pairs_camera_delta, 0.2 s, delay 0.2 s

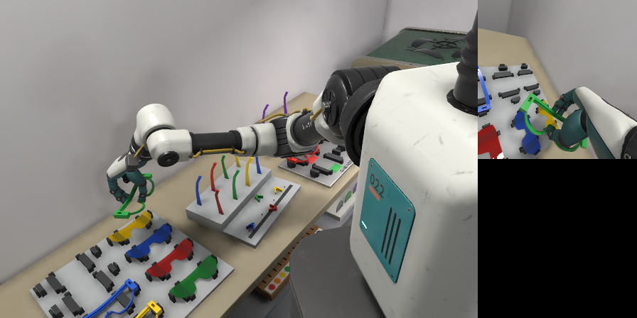R -263 95 834, 9 82 56, -98 -1 18, 29, tips 15 23 124, 24 66 126, 6 66 125, -10 42 56, -22 42 51. Base. Camera 697, -9 -82 -56

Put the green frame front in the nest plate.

position x=+1 y=+0 z=+0 rotation rx=-0.1 ry=+0.0 rz=+0.1 grip=-14 thumb thumb_x=+1 thumb_y=+15 thumb_z=-4 index index_x=-1 index_y=-10 index_z=-2 middle middle_x=+0 middle_y=-6 middle_z=-2 ring ring_x=+0 ring_y=+0 ring_z=+0 little little_x=+0 little_y=+0 little_z=+0 | base forward=-68 left=-28 turn_left=-7.9
